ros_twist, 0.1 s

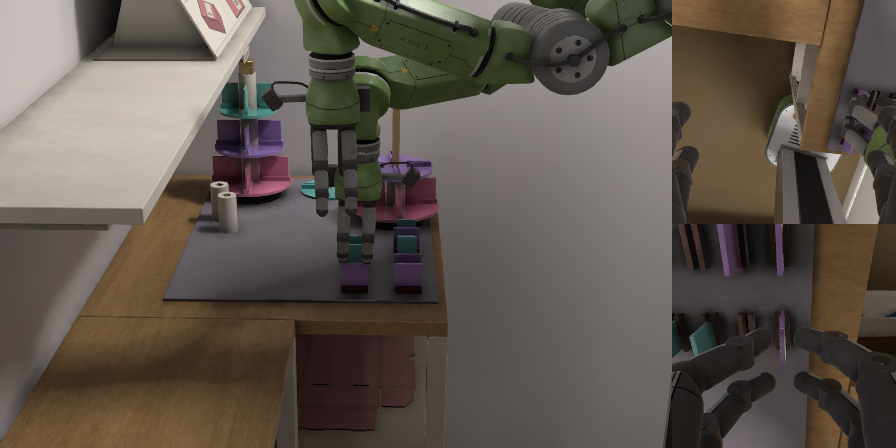R 436 157 75, 4 0 -100, -21 98 -1, 14, tips 18 -15 147, 18 15 147, -18 15 146, -18 -15 146. L 431 302 231, 0 0 -100, 30 -95 0, 126, tips 18 74 147, 18 -74 147, -18 -74 147, -18 74 147. Base. Camera 88 1607 721, 23 -90 -37, -97 -25 -1

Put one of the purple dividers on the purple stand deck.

right_twist: {linear: {x: 0.000, y: 0.000, z: 0.000}, angular: {x: 0.00, y: 0.00, z: 0.00}}
right_gripper: {position: 0.015}
right_thumb: {thumb_x: 0.000, thumb_y: 0.000, thumb_z: 0.000}
right_index: {index_x: 0.000, index_y: 0.000, index_z: 0.000}
right_middle: {middle_x: 0.000, middle_y: 0.000, middle_z: 0.000}
right_ring: {ring_x: 0.000, ring_y: 0.000, ring_z: 0.000}
left_twist: {linear: {x: 0.000, y: 0.000, z: 0.000}, angular: {x: 0.00, y: 0.00, z: 0.00}}
left_gripper: {position: 0.126}
left_thumb: {thumb_x: 0.000, thumb_y: 0.000, thumb_z: 0.000}
left_index: {index_x: 0.000, index_y: 0.000, index_z: 0.000}
left_middle: {middle_x: 0.000, middle_y: 0.000, middle_z: 0.000}
left_ring: {ring_x: 0.000, ring_y: 0.000, ring_z: 0.000}
cmd_vel: {linear: {x: 0.000, y: 0.000}, angular: {z: 0.00}}
